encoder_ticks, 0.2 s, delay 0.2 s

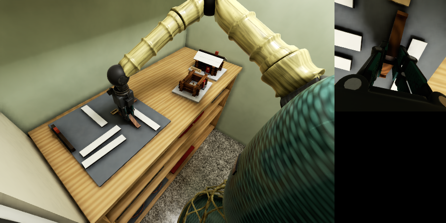R joints 113 32 52 107 -77 -61 76, 708 -101 59, 0 0 -100, -19 -98 0, 20. Torso joints 655. Base. Camera 285 261 639, 33 -61 -73, -87 -50 3
3338,2412,2641,3270,1176,1351,2913,20,655,0,0,2048

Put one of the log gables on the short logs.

3352,2415,2643,3274,1188,1344,2909,11,655,0,0,2048
